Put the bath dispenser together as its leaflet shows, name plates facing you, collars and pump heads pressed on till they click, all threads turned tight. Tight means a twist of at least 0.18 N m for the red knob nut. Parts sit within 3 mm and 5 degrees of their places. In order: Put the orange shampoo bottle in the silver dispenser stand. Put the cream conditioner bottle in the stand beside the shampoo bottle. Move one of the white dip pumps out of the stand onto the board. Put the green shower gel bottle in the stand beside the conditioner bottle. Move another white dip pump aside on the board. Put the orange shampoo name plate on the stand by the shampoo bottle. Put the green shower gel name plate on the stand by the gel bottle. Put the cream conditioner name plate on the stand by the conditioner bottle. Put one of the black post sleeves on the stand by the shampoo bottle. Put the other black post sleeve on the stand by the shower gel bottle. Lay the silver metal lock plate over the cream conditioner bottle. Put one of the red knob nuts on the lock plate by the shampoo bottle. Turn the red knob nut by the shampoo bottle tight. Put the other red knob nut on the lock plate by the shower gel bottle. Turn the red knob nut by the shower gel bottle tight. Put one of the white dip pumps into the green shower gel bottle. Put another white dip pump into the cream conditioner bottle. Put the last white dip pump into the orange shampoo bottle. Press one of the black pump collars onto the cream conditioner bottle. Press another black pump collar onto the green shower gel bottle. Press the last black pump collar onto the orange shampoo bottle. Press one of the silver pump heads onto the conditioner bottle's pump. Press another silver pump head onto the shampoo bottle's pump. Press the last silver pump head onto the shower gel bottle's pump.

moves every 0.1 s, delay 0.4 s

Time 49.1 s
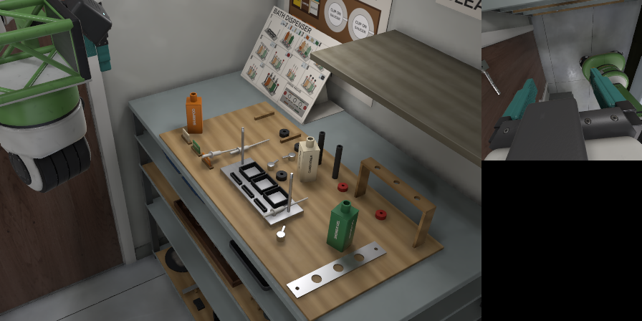C537 R405650554500600500556500417094e356607490

hold
R500497500
R500491500e500491500
R500482500e500482500
R500475499e500477500
R500474499e500477500
R500474500e500476500
R500475500e500476500
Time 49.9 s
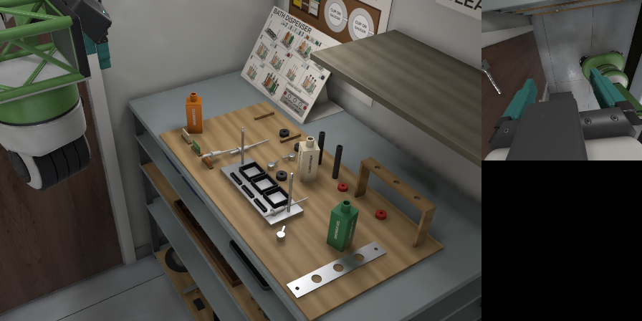C537 R405647554500600500556500417094e356606490

R500477500e500477500
R500481500e499479500
R500489500e499485500
hold
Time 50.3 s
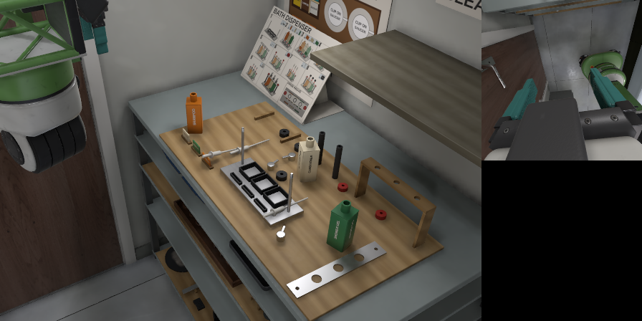C537 R405636554500600500556500417094e356596490

hold
hold
hold
hold
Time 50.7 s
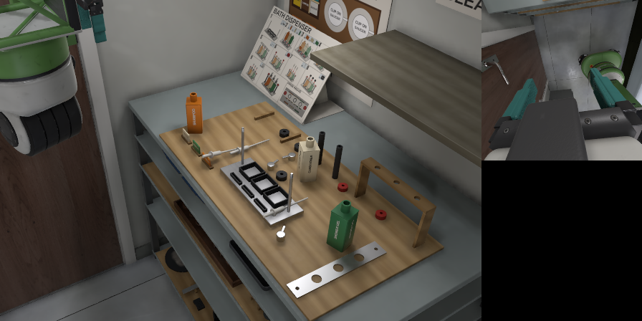C537 R405630554500600500556500417094e356587490

hold
B504506499
B511517497
B518528495
B523538493
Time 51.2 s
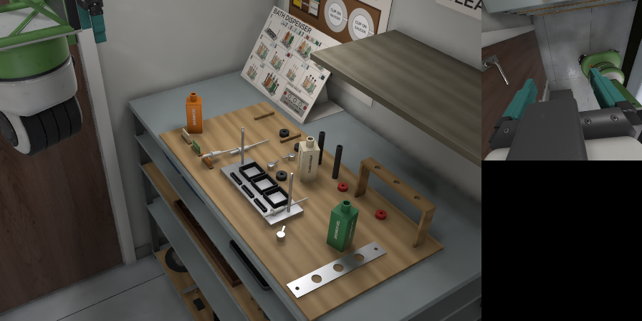C537 R405630554500600500556500417094e356587490

B528545491
B532549490
B533551491
B531549491
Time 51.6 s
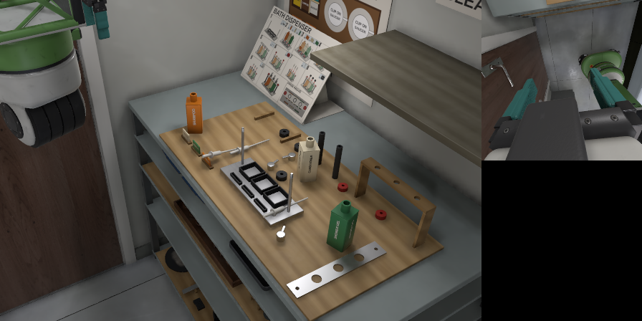C537 R407630562500600500555500417094e357587498

B528545491
B524538493
B518528495
B510516497
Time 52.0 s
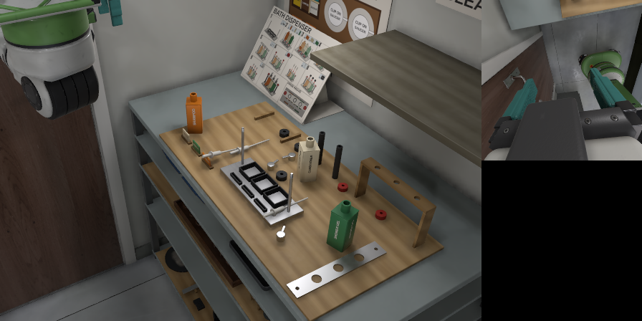C537 R411630585500600500553500415094e360587522

hold
hold
hold
hold
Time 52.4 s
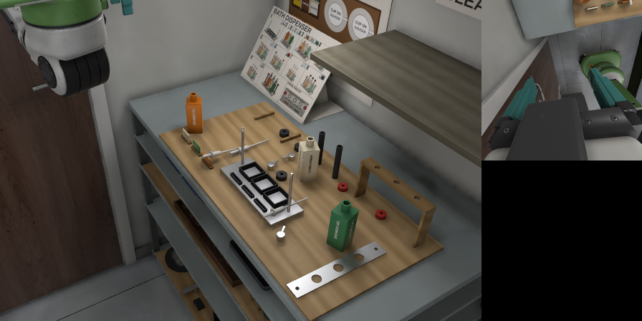C537 R415630603500600500551500414094e362587541

hold
hold
hold
hold
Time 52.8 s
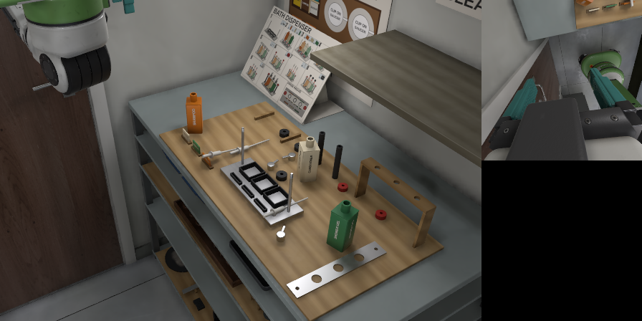C537 R415630604500600500551500414094e362587543

Re500510503
Re501516505
R503502500500500500460e502515505
R511507498500500500460e504508505
R521515496500500500460e506500505
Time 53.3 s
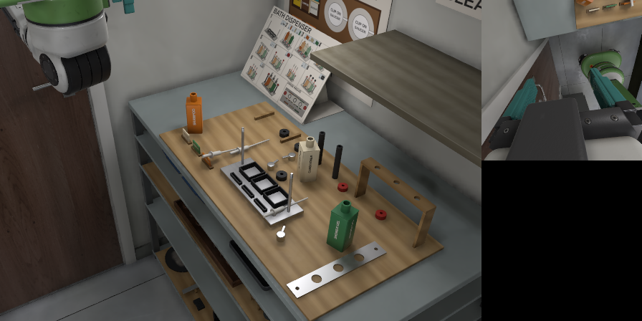C537 R415630604500600500551500414094e362587543

R529528495e508500506
R533538494e511510510
R535543494500500500460e513523513
R536543494500500500464e517538516
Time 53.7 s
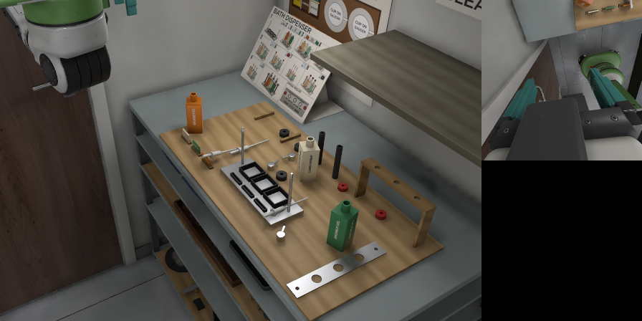C537 R418632603500600500551500414094e363593545

R500500500e500500500
hold
hold
hold
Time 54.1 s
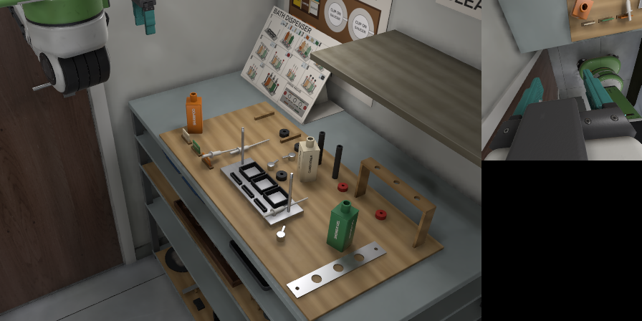C537 R432648601500600500551500414066e368597549

hold
hold
hold
hold
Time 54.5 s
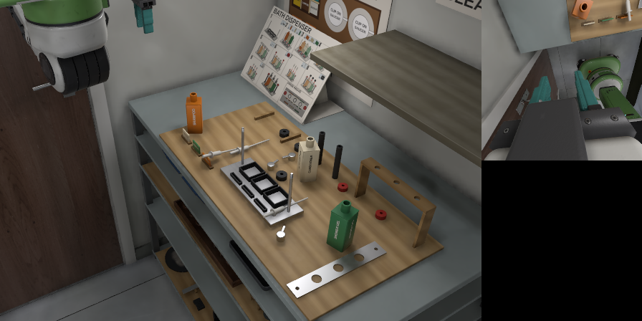C537 R430646601500600500551500414044e368597549

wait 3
Re499506500
Re500516502
Re503523504
Re505527505
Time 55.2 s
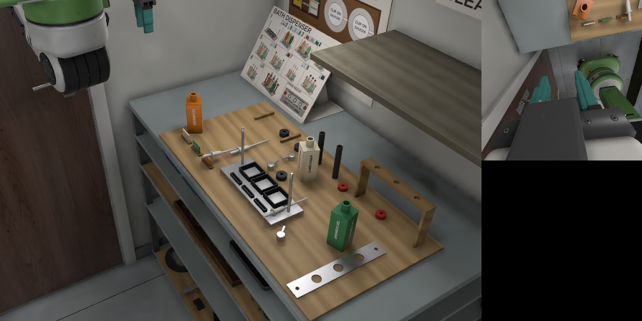C537 R430646601500600500551500414044e368597549

Re504526504
hold
hold
hold
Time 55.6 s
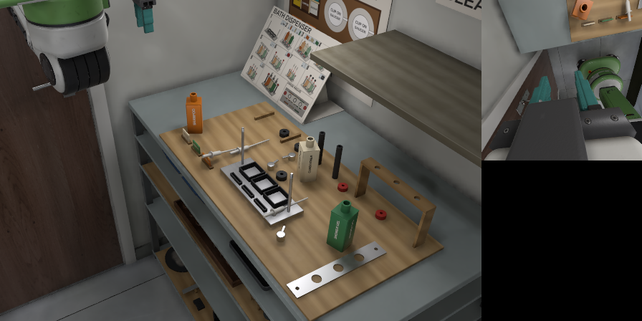C537 R430646601500600500551500414044e368602550

Re501503500
hold
hold
R502512499e498497499
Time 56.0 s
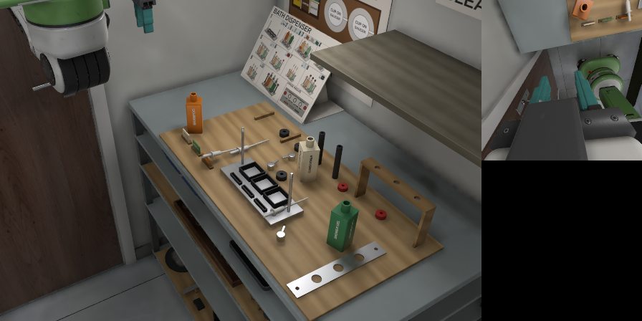C537 R430646602500600500551500414044e369609550

R504525499e495494498
R505538499e497501498
R507545499e499513499
R509551498e502525500
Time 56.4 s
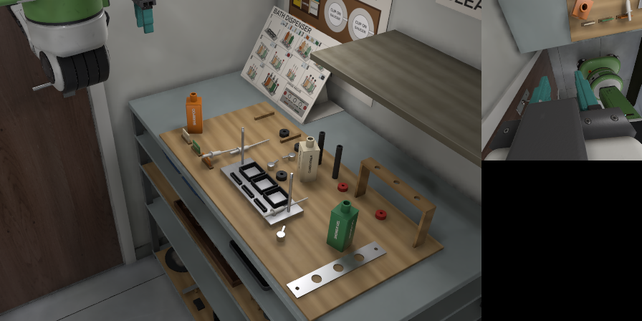C537 R430646601500600500551500414044e369609551

R513551497e507530502
R522547496e513527505
R530543495e519523508
R538534494
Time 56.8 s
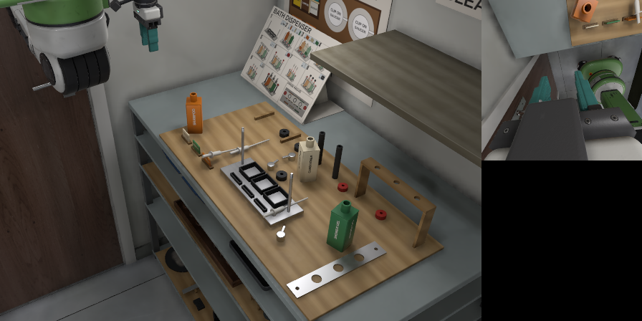C537 R433663601500600500551500414044e369610550

R542527493e529521511
R543520492e530519510
R539514493e528513509
R530509495e522506507
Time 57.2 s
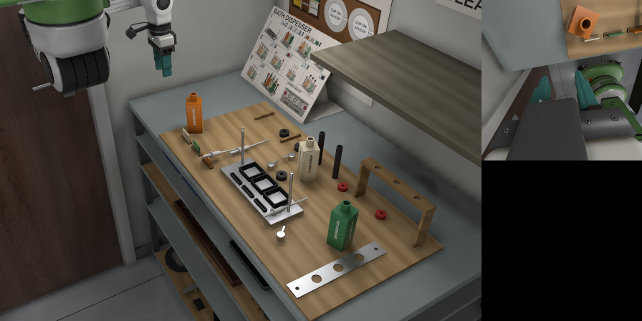C537 R443682599500600500551500414044e374622552

R521507496
R511503498
hold
R500500500
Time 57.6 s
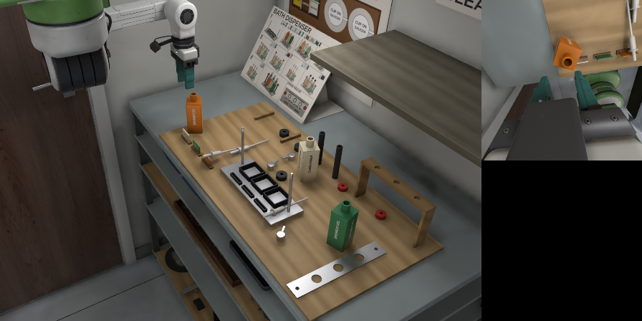C537 R460690596500600500551500414044e386629557

hold
hold
R499507500
R499514500500499500500
R499520499500498500500
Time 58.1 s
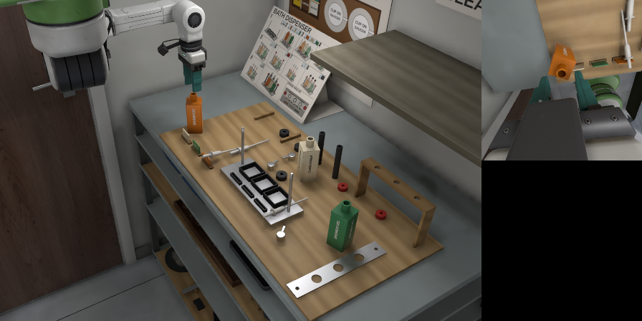C537 R464692596500600500551500414044e391630558

R500521499
R500518500
R500514500
R500507500
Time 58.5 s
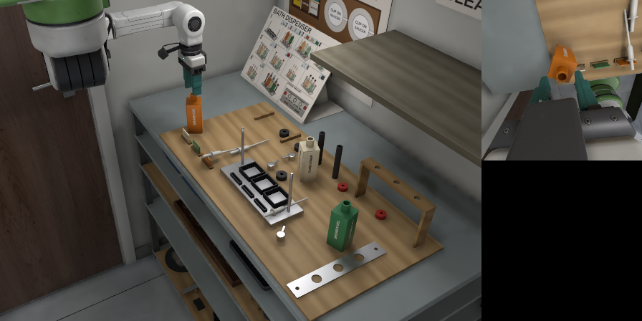C537 R464696596500600500552500415044e391632558

hold
hold
R500500500500500500467
hold
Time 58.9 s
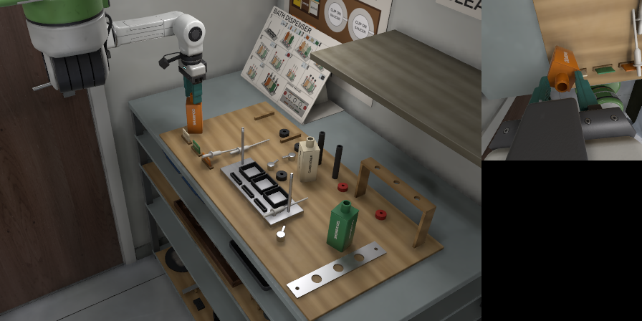C537 R464703596500600500553500415044e392636556

hold
R500499499
hold
hold
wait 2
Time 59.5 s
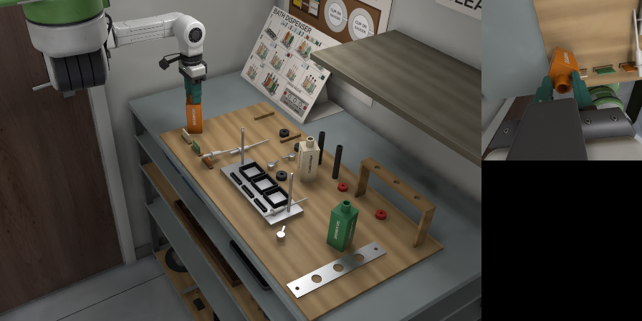C537 R464703596500600500553500415031e392636556

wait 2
R500494500
R500487500
R501477497500499500500e496486503
R502470491500498500500
R507470477500496500500
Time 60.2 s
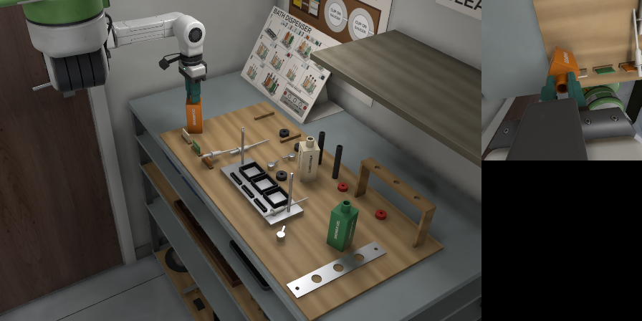C537 R464703596500600500553500415022e392636556

R511475463500494500500
R514485454500493500500e498498500
R515492450500493500500e501502500
R516496448499493500500e505506500
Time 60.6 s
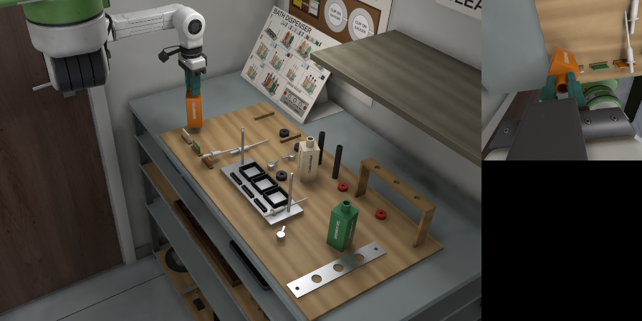C537 R464695594500600500554500416022e391632557

R516497448499492500500e510507501
R516497448499492500500
R516497448499493500500
R516497448499493500500
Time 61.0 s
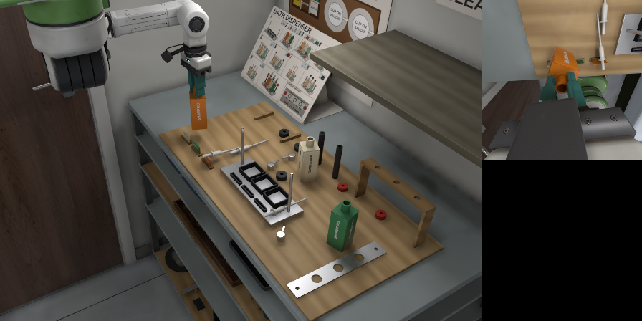C537 R470688576500600501562501421022e389631557

R516497449500492500500e524509503
R517497449500492500500e528498507
R518497450500493500500e534492509
R525499456499493500500e542497507
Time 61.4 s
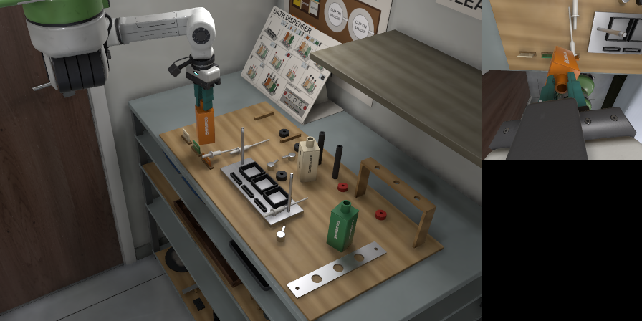C537 R476686555500600500570500428022e394634558

R534501465499492500500e550504503
R542503486499492500500e548505500
R545506506500492499500e541502498
R541508517500494499500e530501498
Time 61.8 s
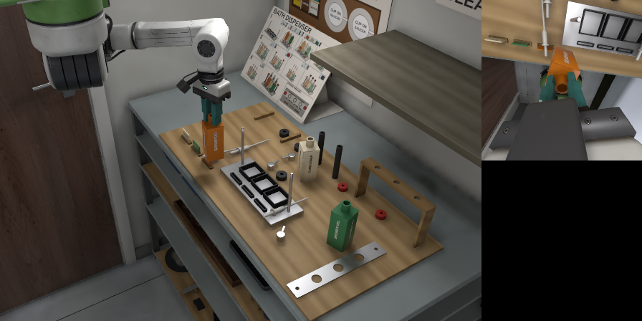C537 R483685533500600501577500437022e406635560

R535509519500495499500e524501497
R524511515
R514512510
R506508505
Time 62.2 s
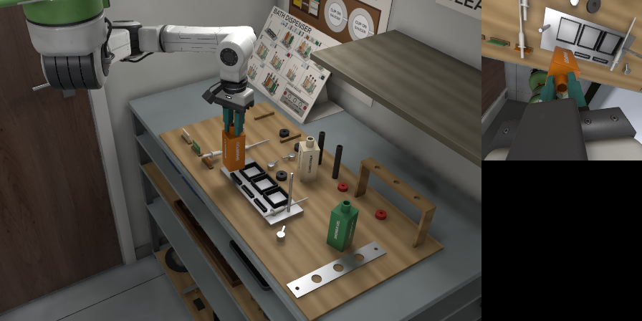C537 R500687526499600499584500446022e425636561

hold
hold
hold
hold
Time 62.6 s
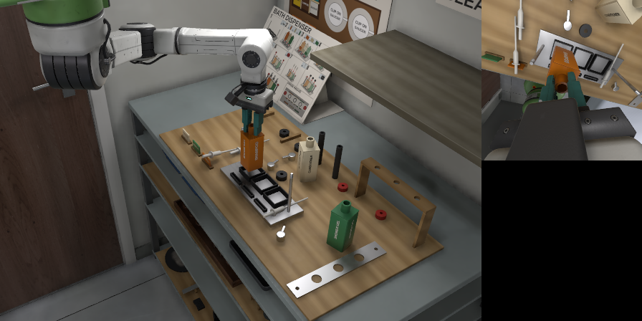C537 R511691532500600499587500450022e433637560

R497502495506500499500
R496505491510500497500
R497506492508500498500
R498506497
R499504498
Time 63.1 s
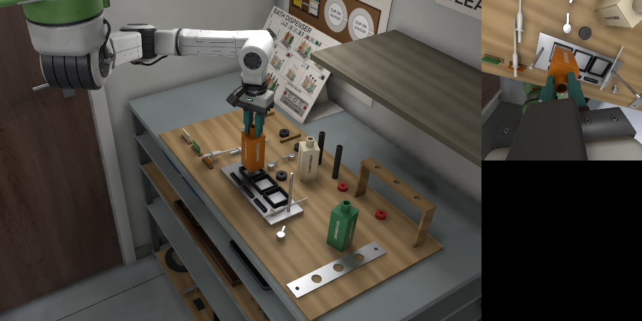C537 R511692532500600499586499450022e433637559

R499502497
R500504500498500500500
R500508503495500501500
R501510506493500502500
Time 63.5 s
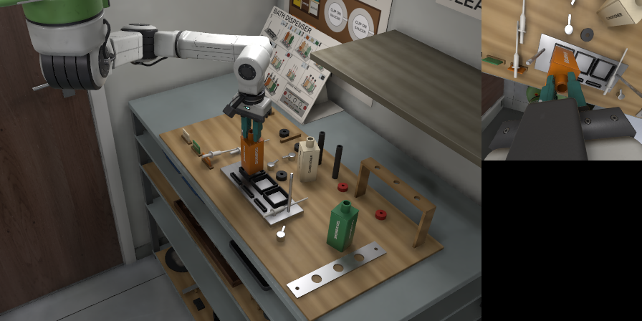C537 R510695530502600510587503450022e434638559

R501510506493500503500
R501506505495500502500
R500502502
hold
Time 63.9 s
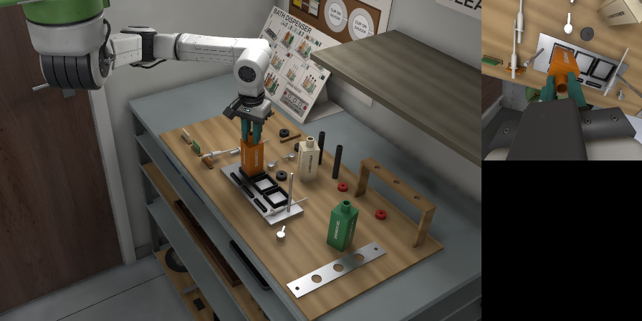C537 R510697530502600507587501450022e433639559

hold
R500500500500500500514
hold
hold
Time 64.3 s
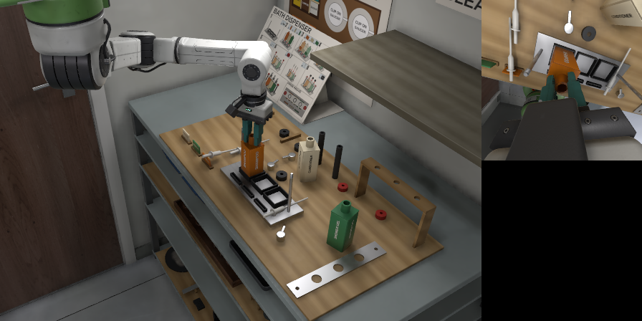C537 R510700532500600500587500450022e432642558

hold
hold
hold
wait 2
R500495499
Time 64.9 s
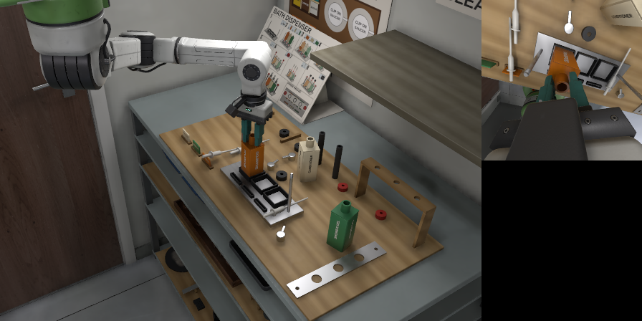C537 R510700532500600500587500450031e432642558

R500490499
R500485500e501490504
R501483500500501500508e503488504
R509479501502506499500e509485504
R520478500503512498500e519483502
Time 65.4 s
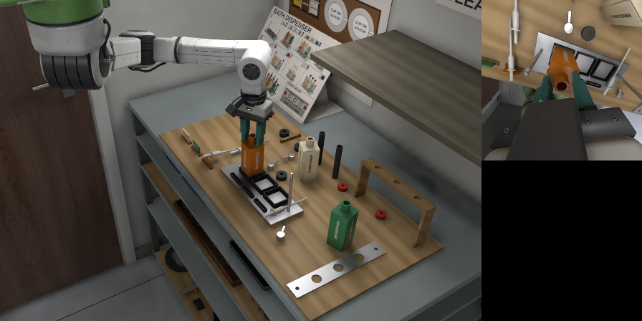C537 R511698532500600500587500450036e432641558

R534483501505520496500e527483500
R545491501507527494500e532485497
R551497501508530492500e533489494
R551499501507530491500e528493493
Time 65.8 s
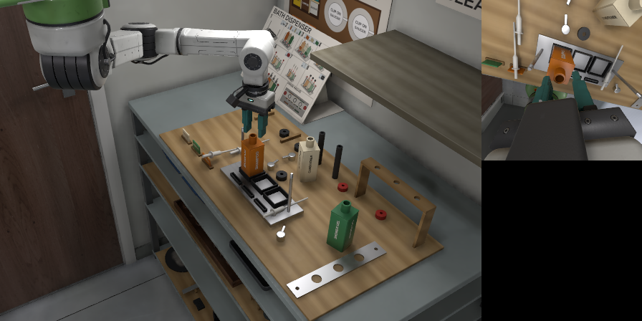C537 R513691532501600501584500445037e434637560

R548502501505529491500e523496493
R543504500504526492500e518501493
R532508500503517494500e514505493
R520511500501509496500
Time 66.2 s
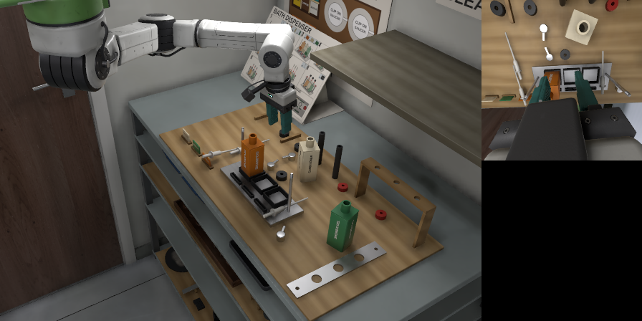C537 R532687532512599508557500418044e447630558

R509508500
R502503500
hold
hold
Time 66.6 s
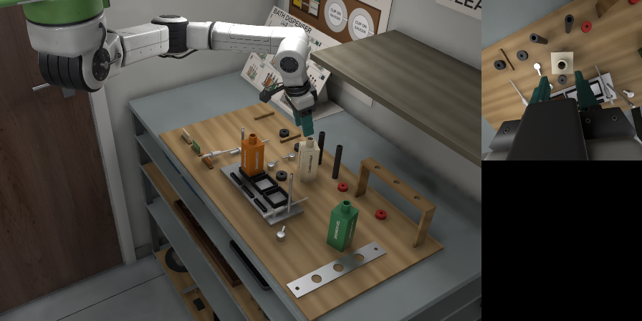C537 R548690532524597508529500404044e455630555

hold
R502507501
R503514502500499500500
R505519502
R505520502501499500500
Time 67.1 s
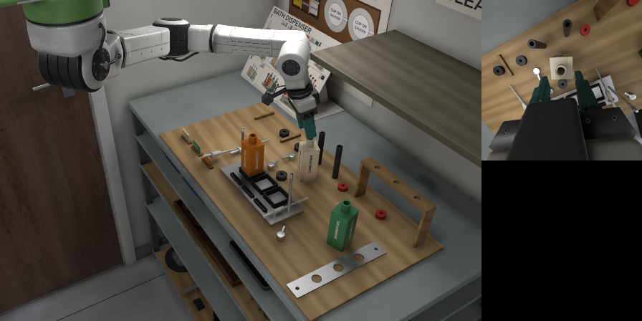C537 R549691532525597507527500404044e456632555

R504518501
R503513500500499500500
R501507500
hold
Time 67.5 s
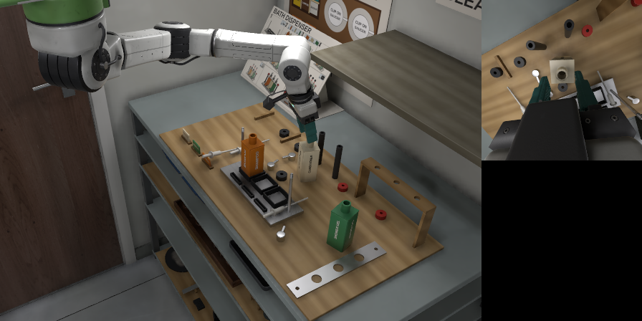C537 R550696533525597507528500404044e457634553

hold
R500500500500500500467
hold
hold
